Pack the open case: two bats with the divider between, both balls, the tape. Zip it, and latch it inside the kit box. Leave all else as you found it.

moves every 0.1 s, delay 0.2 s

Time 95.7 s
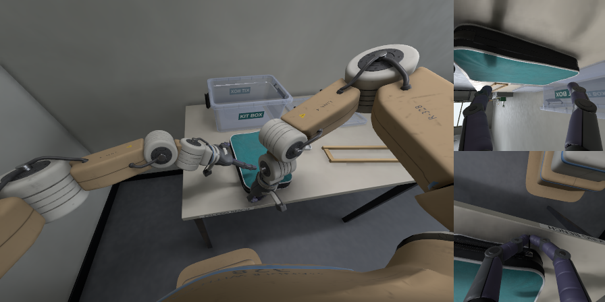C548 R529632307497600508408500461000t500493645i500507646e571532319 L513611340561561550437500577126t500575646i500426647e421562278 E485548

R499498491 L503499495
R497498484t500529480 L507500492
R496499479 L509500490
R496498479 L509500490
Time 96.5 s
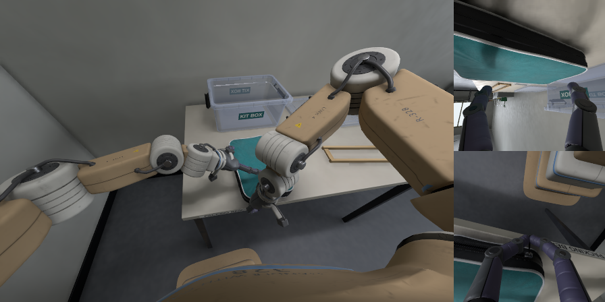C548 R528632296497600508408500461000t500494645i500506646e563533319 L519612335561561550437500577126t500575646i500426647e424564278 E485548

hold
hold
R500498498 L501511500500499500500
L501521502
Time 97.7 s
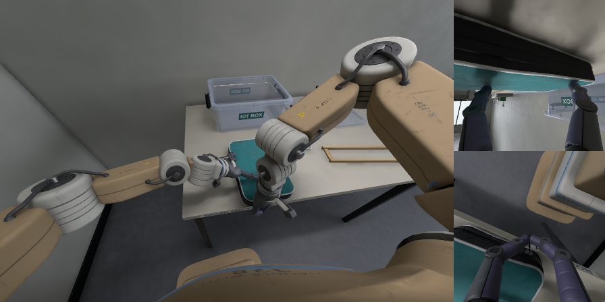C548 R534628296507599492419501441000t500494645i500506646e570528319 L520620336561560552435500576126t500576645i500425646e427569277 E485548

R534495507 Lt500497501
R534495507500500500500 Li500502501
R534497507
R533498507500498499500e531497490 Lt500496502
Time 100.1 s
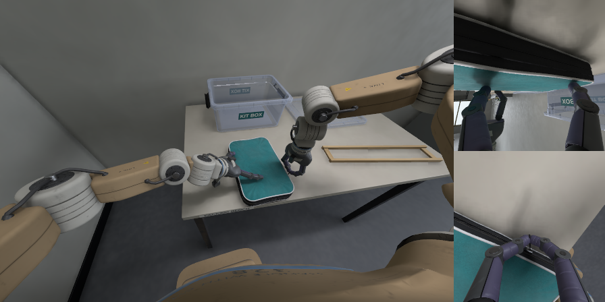C548 R564626337511599508561499421000t500494645i500507646e597529313 L520620337561560552435500576126t500576645i500424646e426568277 E485548

R492497532e478503508
R492497533e475503508 Lt500491504
R492498532501500500500 Li500509503
R492497532502500499500
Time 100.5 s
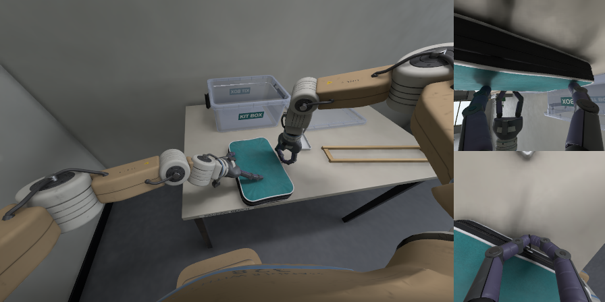C548 R561627352511599507561499420000t500494645i500507646e588531317 L520621337561560552435500576126t500576645i500425646e426569277 E485548

R492497532503500497500 Lt500490504i500509504
R491497533504500496500
R491498532505500495500
R491498531505499495500e459519502
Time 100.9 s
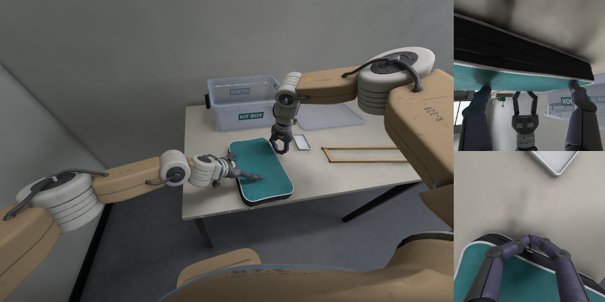C548 R558627366515598510561499421000t500494645i500507646e575533319 L520621337561560552435500576126t500575646i500425646e426569277 E485548

R491498527505491496500e469519501 Lt500490503i500510503
R491498522504481497500e482514500
R490498517503473497500 Li500511503
R490499512502468498500 Li500511504
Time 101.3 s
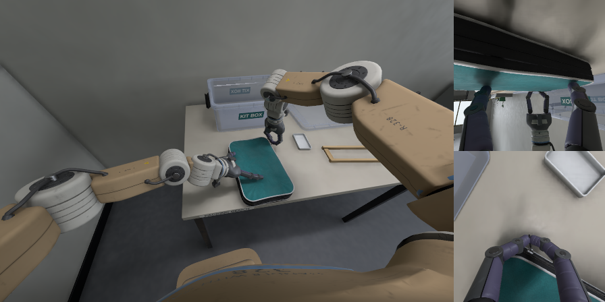C548 R555627378519597518571500430000t500494645i500507646e562539319 L520620336561560552435500576126t500575646i500424646e426568277 E485548

R488498510502467499500 Lt500489504i500511504
R487499508502468500500e510500502 Li500512504
R486499507501467500500e507503501 Le504504500
R484499506500466500500e505503500
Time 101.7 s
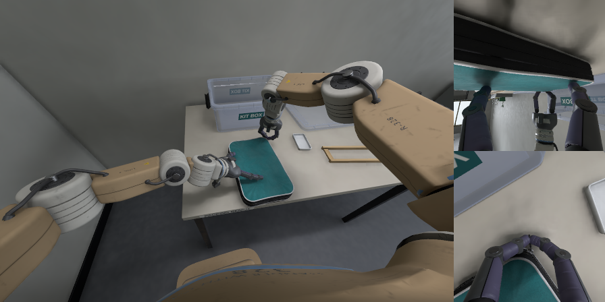C548 R550627384510596528595499470000t500494645i500507646e565539320 L520621336561560552435500576126t500575646i500425646e426569277 E485548

R484498504500467500500
R483497502500468501500 Lt500488504
R483498499500468501500 Li500513505
R482498498500470500500 Lt500488504
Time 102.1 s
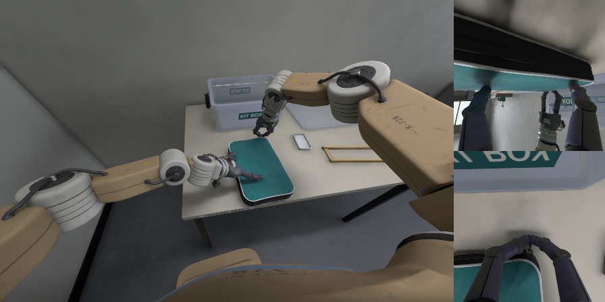C548 R542627387495596529598499520000t500494645i500506646e567538320 L520620336561560552435500576126t500576646i500425646e426568277 E485548

R478499496500480500500 Lt500487504
R473499494500492500500
R469498493500500500500 Li500514504
R467498492500503501500
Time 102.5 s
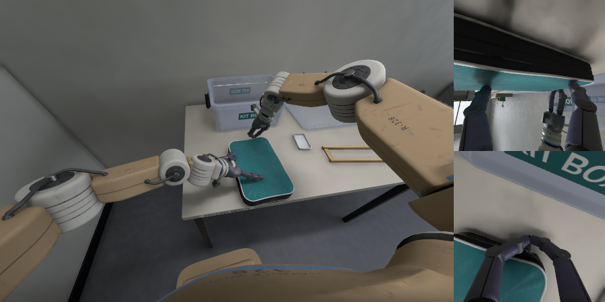C548 R532627385487596526587499549000t500494645i500506646e563538319 L520620337561560552435500576126t500575646i500425646e426568277 E485548

R466499492500503501500
R468499492 Lt500487504i500515505
R471499493
R475499493 Lt500486504
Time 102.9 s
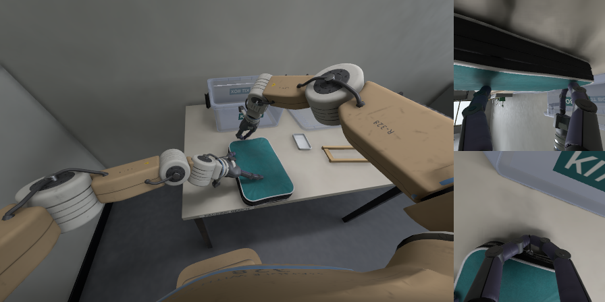C548 R518627382487596526589499546000t500494645i500506646e553539318 L520620336561560552435500576126t500575646i500425646e426568277 E485548

R481498494 Li500516505
R485498495
R487499496500497500500
R488499496500494500500 Li500517505
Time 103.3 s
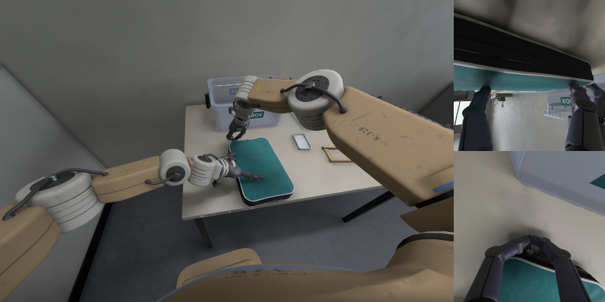C548 R509627380487596526589499546000t500494645i500506646e546541316 L520620336561560552435500576126t500575646i500424646e426568277 E485548

R493498497
R498498498
Rt500528482i500458465 Li500518505
hold
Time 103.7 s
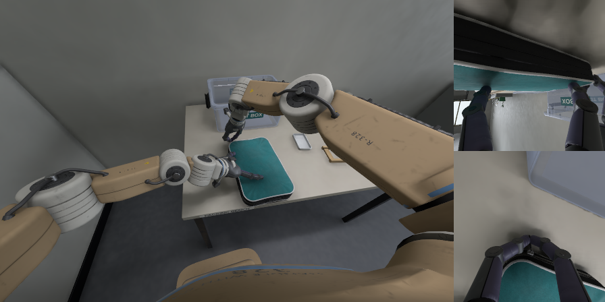C548 R506627380486596525586499551000t500494644i500507646e543542315 L520620337561560552435500576126t500576645i500425646e426568277 E485548

Rt500521488i500466476 Lt500485505
Rt500508497i500487494 L499507498
R499497498500500500500t500499500i500501500 L499503498i500518506
R501489496t500497500i500503500 L500497498
R503479493t500495500i500504500 L500491498
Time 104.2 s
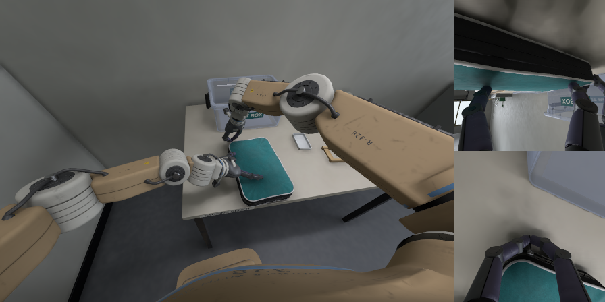C548 R506627379486596525586499551000t500493645i500508646e543542315 L520620336561560552435500576126t500574646i500428647e426568277 E485548

R505473491t500484500i500514500 L501484498t500493502i500508502
R502473491500500502500t500491500i500507500 L499480497501502501500t500502498i500496497
R483475491498498510500t500484500i500515500 L487485492504510510500t500503499i500497499
R463478492496497518500t500478501i500522500 L474490487507518519500t500508496i500488496
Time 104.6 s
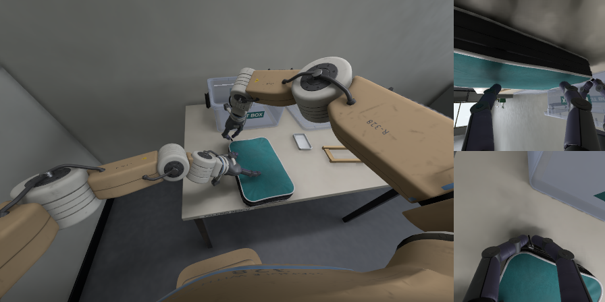C548 R507618377486596526586499551017t500483645i500516646e550532316 L520615335560561551436500577103t500561650i500442652e425564278 E485548

R454478494496496522500t500468501i500532500 L469493485509522522500t500507497i500491497
R453478494497496523500t500464500i500538500 L468494485509524523500
R454479493497496524500t500471500i500534500 L468494484509525524500
R457482494497496523500 L469495483509524524500
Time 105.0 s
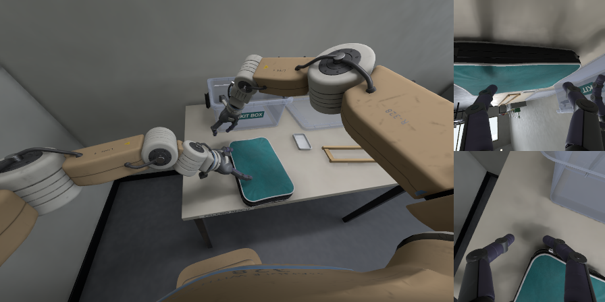C548 R491609375460590520581523554071t500454647i500542647e553532317 L509612330555571543461477589121t500569646i500432648e419552280 E485548

R467491496498497517500t500490499i500510499 L469494484510524525500
R479500496499498510500 L470494484510524525500
R490503496499499505500 L470495484509523524500e501468500
R497501497500500502500t500501500 L469495483509524524500
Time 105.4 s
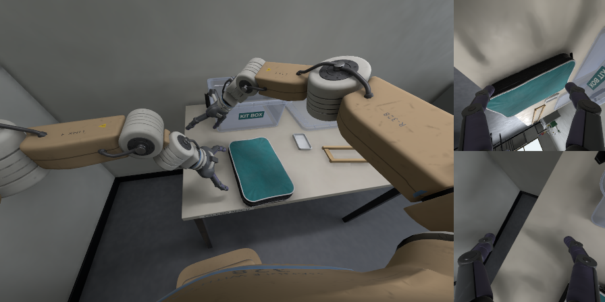C548 R474603373437576514568546557123t500430646i500570647e552537317 L496610324542583537505457590124t500571646i500430647e416538281 E485548

R501499498t500501500 L469495483509524524500
L469495483509523524500
L470494483509523524500
L471495484509523524500
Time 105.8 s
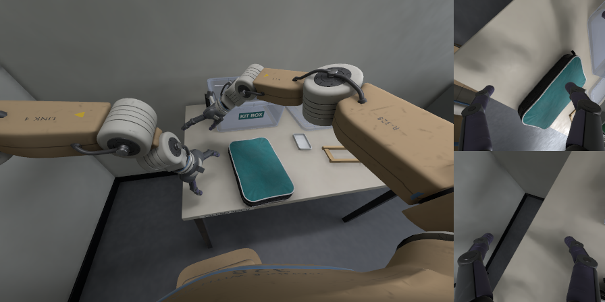C548 R472604373434574514567548557124t500430646i500570647e552538317 L482608317524589538551455573124t500571646i500430647e416526279 E485548

L471496484510524524500
L474497485509522522500
L479502487507516518500
L485507490504510512500
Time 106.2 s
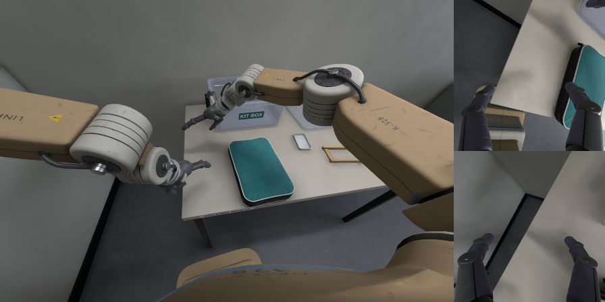C548 R472604373434574514567548557124t500429646i500570647e552538317 L467607310506588547588473539124t500571646i500430647e418518278 E485548

L492505495502505506500
hold
L500499499500500500500
hold
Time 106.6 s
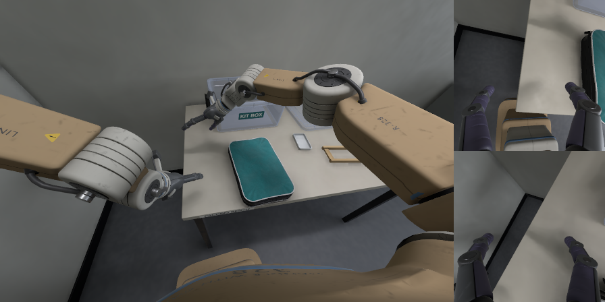C548 R472604373434574514567548557124t500429646i500570647e552538317 L463609308501587550594482529124t500571646i500430647e420518278 E485548

hold
hold
L501499498
R501498497 L501500498
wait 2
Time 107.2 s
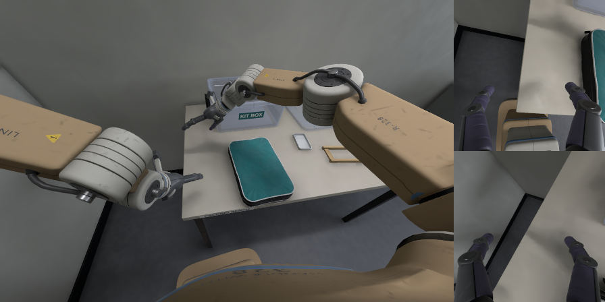C548 R472604373434574514567548557124t500429646i500570647e553538317 L463609308501587550594482530124t500571646i500430647e420518279 E485548

hold
B500499501
B498494504
B496487509
B495480514
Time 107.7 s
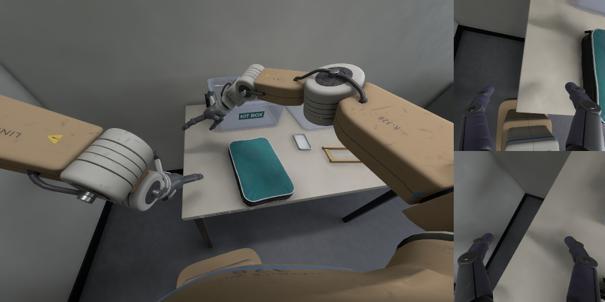C548 R472604372435574514567548557124t500429646i500570647e553538317 L464609308501587550594482530124t500571646i500430647e421518278 E485548

B494474518
B492467522
B490461526
B488455530
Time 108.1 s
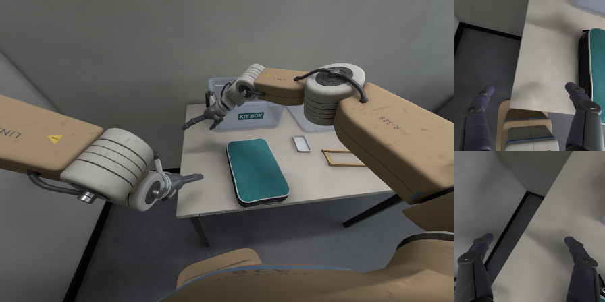C548 R472604372435574514567548557124t500429646i500570647e552538317 L464609308501587550594481530124t500571646i500430647e419518279 E485548

B488451533
B487446536
B486443539
B486438542
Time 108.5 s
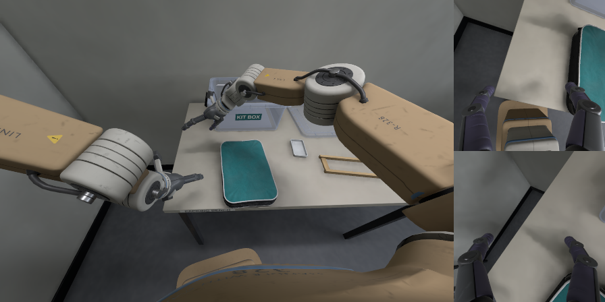C548 R472604373434574514567548557124t500429646i500570647e553538317 L463609308501587550594482530124t500571646i500430647e420518279 E485548

B486436543
B485434544
B484433545
B484432546
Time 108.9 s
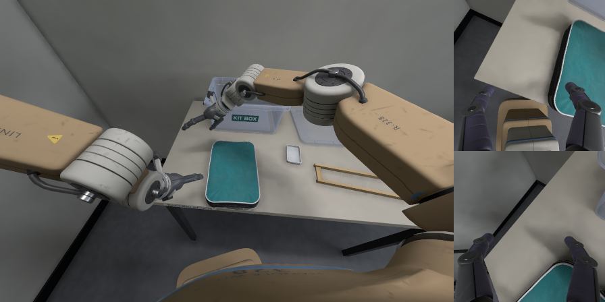C548 R472604373434574514567548557124t500429646i500570647e553538317 L463609308501587550594482530124t500571646i500430647e420518279 E485548

B484433545
B485435544
B485436543
B486440541
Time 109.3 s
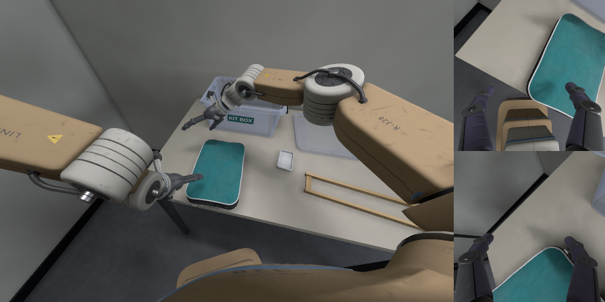C548 R472604373434574514567548557124t500429646i500570647e553538317 L463609308501587550594482530124t500571646i500430647e420519279 E485548

B487443538
B487447536
B488452532
B489457529
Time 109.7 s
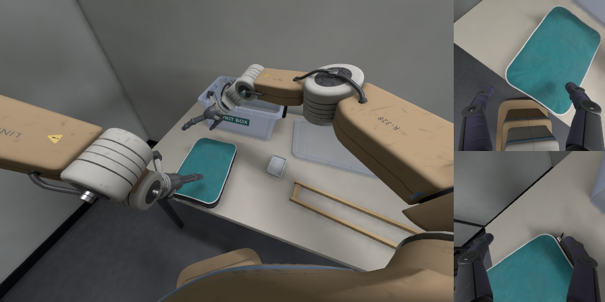C548 R472604373434574514567548557124t500429646i500570647e552538317 L463609308501587550594482530124t500571646i500430647e419519279 E485548

B491462526
B492468521
B494474517
B495481513
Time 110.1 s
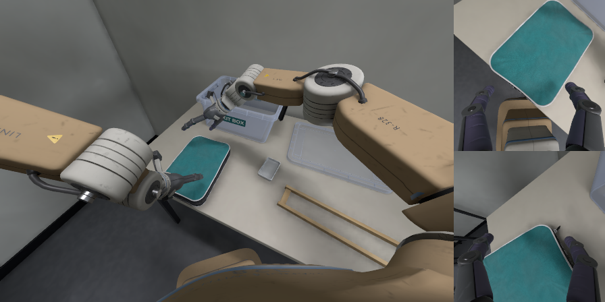C548 R472604373434574514567548557124t500429646i500570647e552538317 L463609308501587550594482530124t500571646i500430647e419519279 E485548

B497489508
B498495504
hold
hold
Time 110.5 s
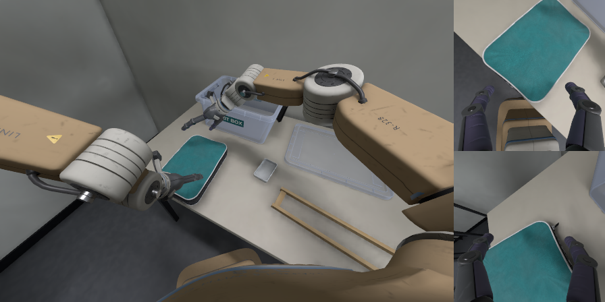C548 R472604372434574514567548557124t500429646i500570647e552538317 L463609308501587550594482530124t500571646i500430647e419519278 E485548

hold
hold
R503511497 L503511499
R505523496 L505523499
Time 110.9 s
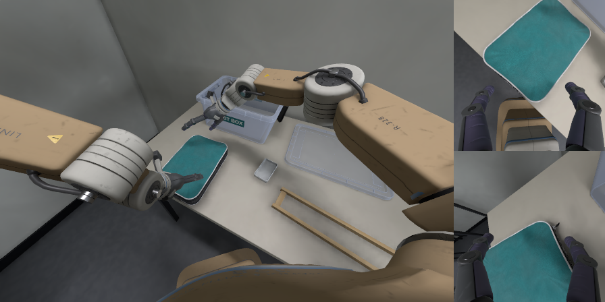C548 R472604372434574514567548557124t500429646i500570647e553538317 L463609308501587550594482530124t500571646i500430647e420518279 E485548

R506528495 L507527500
R505524494500500501500 L507523502
R501514489 L506513506
R496505485 L507504510
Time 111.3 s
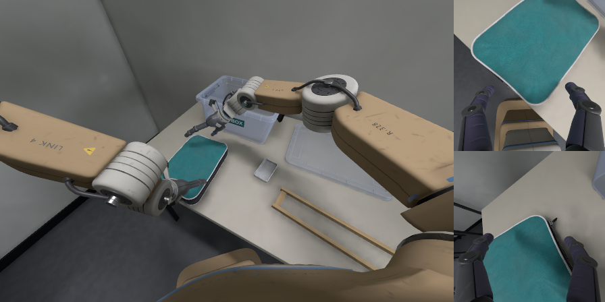C548 R474615371434574514566549557124t500429646i500570647e554545317 L466620309501587550594482530124t500571646i500430647e423527281 E485548

R494499484 L507500512
R494497484 L506497512
R495489487i500496501 L504488509i500504501
R497478491i500490503 L502476505i500510503
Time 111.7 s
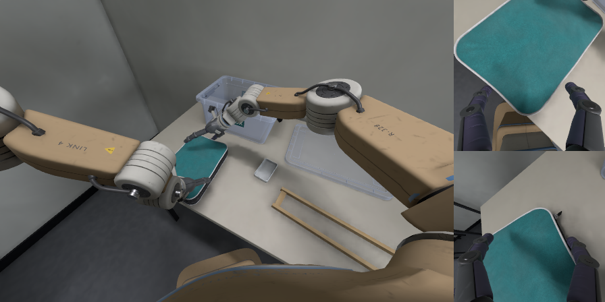C548 R472616366434574515567548557126t500429646i500578644e558545318 L468621314500587549594482531126t500571646i500421644e425529282 E485548

R497461495i500485505 L502461502i500516505
R497449495i500481507 L501450500i500519507
R497445494i500478508 L501445500i500521507e495457486
R497444494i500476508 L502444501i500523508e497451481
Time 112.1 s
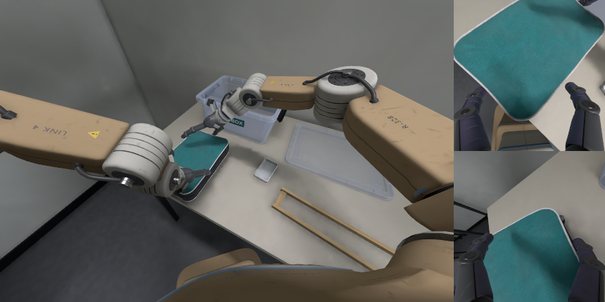C548 R472603365434574515566548557126t500429646i500582641e560536318 L469608314500587549593482531126t500571646i500418642e424519279 E485548

R497446495i500474508 L502445502i500525508
R496448497i500473508 L501447504i500527508
R494453503i500471508 L500453510i500529508
R494460508499500500500i500469509 L498460517i500531509
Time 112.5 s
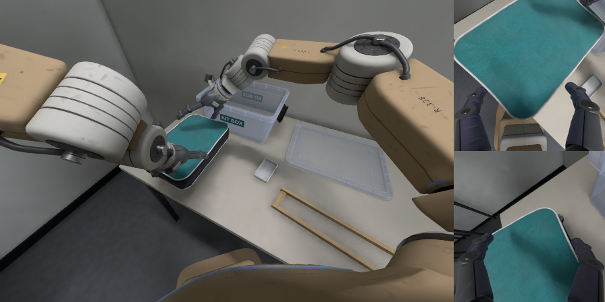C548 R472581366434574515567548557126t500429646i500580642e560523317 L468586315500587549593482532126t500571646i500420642e422502271 E485548

R500472506500501498500i500468509 L490471524502502499500i500532509
R506481502501503495500i500466508 L482478530i500533509
R508489500501504494500i500465508 L478484535503503498500i500534508
R507493501502503494500i500464508 L478488538503504498500i500535508
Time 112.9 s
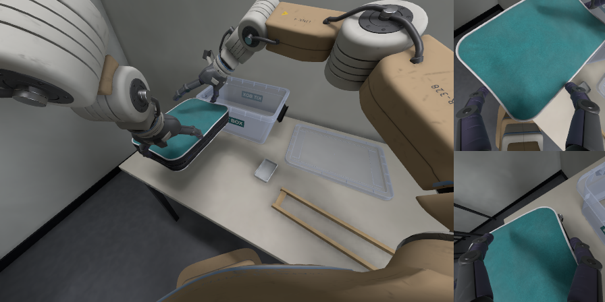C548 R475569372439577518571543556126t500430646i500578644e555516314 L462573325500587549593482533126t500570646i500423644e417498268 E485548

R505496503502503494500i500463508 L480491543503504498500i500537508
R503499504502503494500i500462507 L481494547503503498500i500538507
R501500504502503494500i500461507 L483495549503503497500i500539507
R500500503502503494500i500460507 L485495550i500539507
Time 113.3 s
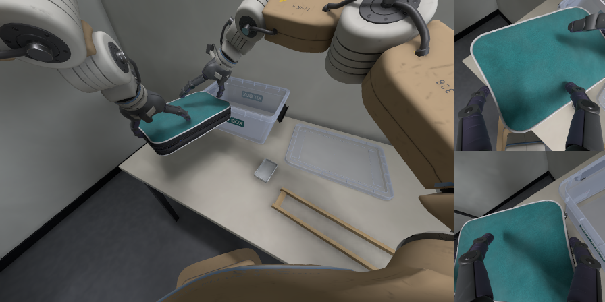C548 R479569376447581524577534555126t500430646i500576644e551514312 L453571341502587550593480532126t500570646i500424645e413502269 E485548

R499500503502503494500i500458507 L487494552504503497500i500540507
R498500502502502495500i500457507 L489495551504504497500i500541506
R496499500502501497500i500457506 L492495546504504496500i500542506
R495498499i500456506 L494495543505504494500i500543506e542532517
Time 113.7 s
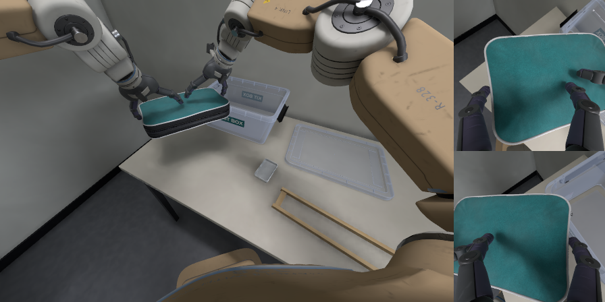C548 R482571381456585530582524551126t500430646i500575645e543515309 L444571362505586551592476530126t500570646i500425645e421509275 E485548

R495498497 L499493531505504495500i500544506e535530513
Ri500455505 L506492514504504497500
Ri500455505 L509495502i500545505
R492497491500497501500i500454505 Li500546505
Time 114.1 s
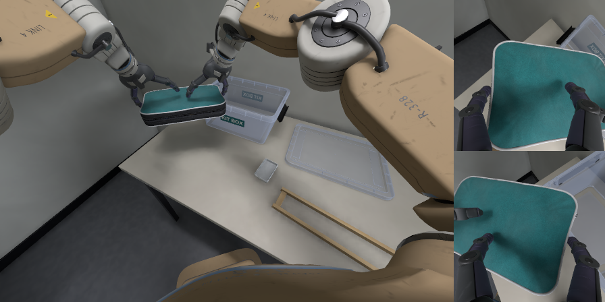C548 R483571383459586531584523550126t500430646i500574645e540516308 L440569376511584554592471527126t500570646i500426645e433517279 E485548

Ri500453505
Li500547505
hold
Ri500452505 Li500548505
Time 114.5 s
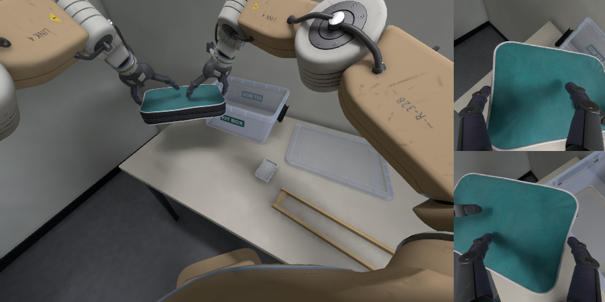C548 R483571383459586531584522549126t500430646i500574645e539516308 L440569377511583554592471526126t500570646i500426645e433518279 E485548

B501501499
Li500549505 B501502497
Ri500451505 B502503494
B503504493
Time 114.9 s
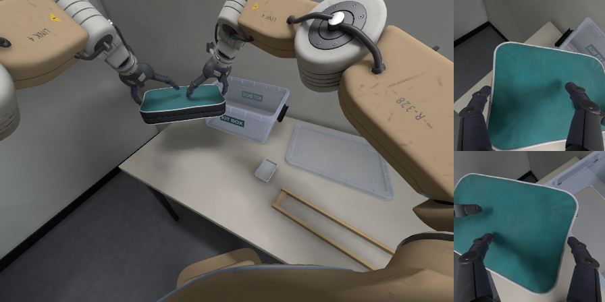C548 R483571383459586531584522549126t500430646i500574645e539516308 L440569377511583554592471526126t500570646i500426645e433518279 E485548

B504506491
B505507490
B506507489
B506508488
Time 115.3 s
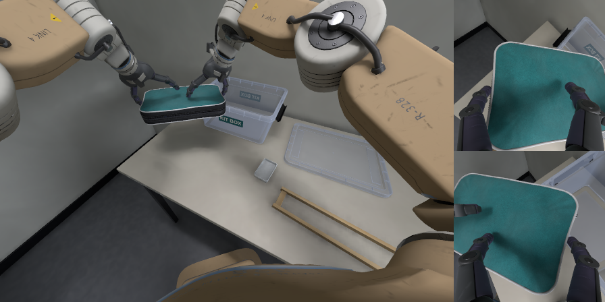C548 R483571383459586531584522549126t500430646i500574646e539516308 L440569377511583554592471526126t500570646i500426645e433518279 E485548

B506508487
B506508486
B506508487
B505508488
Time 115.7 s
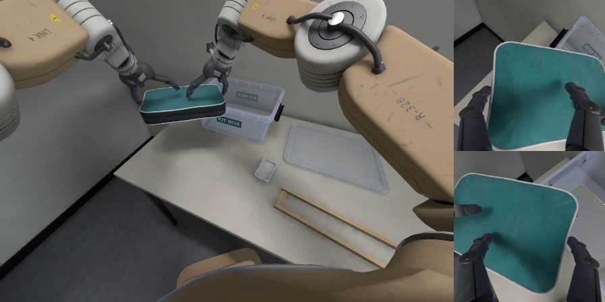C548 R483571383459586531584522549126t500430646i500574646e539516308 L440569377511583554592471526126t500570646i500426645e433518279 E485548

B505508488
B505507489
B505506491
B503505493
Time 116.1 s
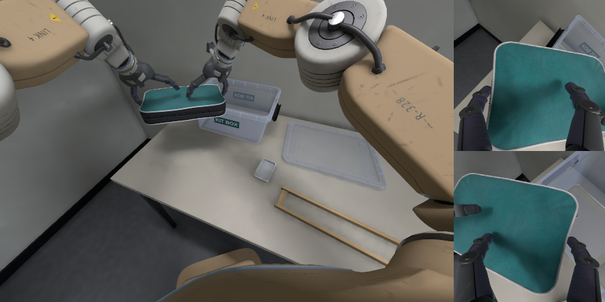C548 R483571383459586531584522549126t500430646i500574646e539516308 L440569377511583554592471526126t500570646i500426645e433518279 E485548

B502503494
R493497491 B502502496
L511498496
B500501499
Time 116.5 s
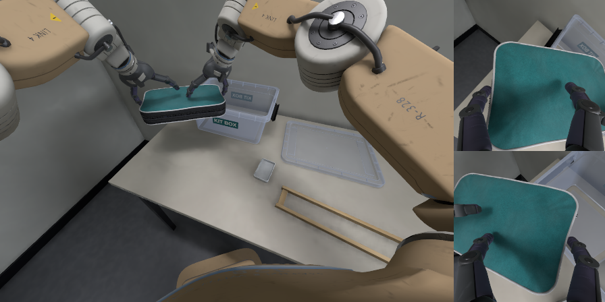C548 R483571383459586531584522549126t500430646i500573646e539516308 L440569377511583554592471526126t500570646i500426645e433518279 E485548

B501501498
B502502496
B503504494
B503505493
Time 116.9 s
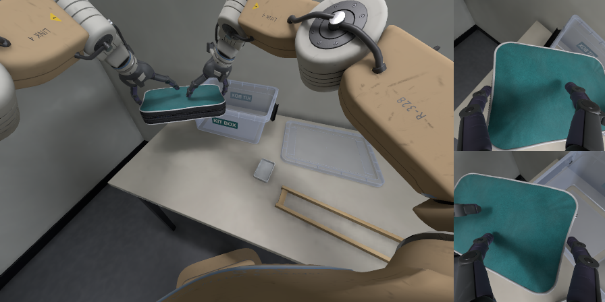C548 R483571383459586531584522549126t500430646i500573646e539516308 L439569377511583554592471526126t500570646i500426645e433518279 E485548

B504506491
B505506490
B505507489
B505508488
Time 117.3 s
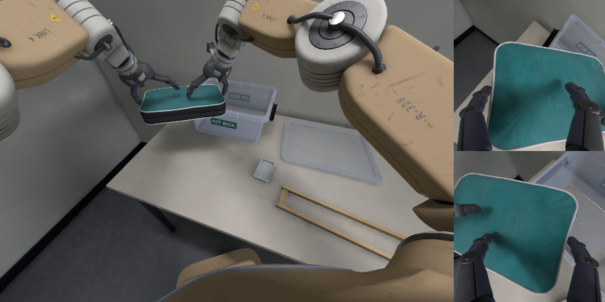C548 R483571383459586531584522549126t500430646i500573646e539516308 L440569377511583554592471526126t500570646i500426645e433518279 E485548

B506508487
B506508487
B506508487
B506508487
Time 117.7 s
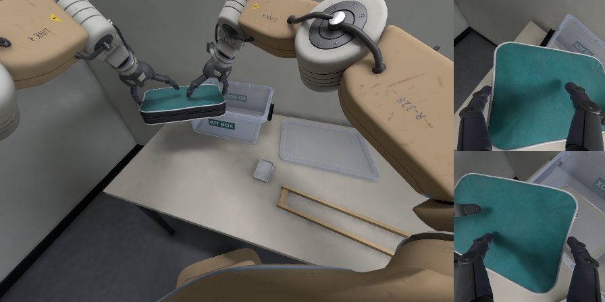C548 R483571383459586531584522549126t500430646i500573646e539516308 L440569377511583554592471526126t500570646i500426645e433518279 E485548

B506508487
B506508487
B505508488
B505507490
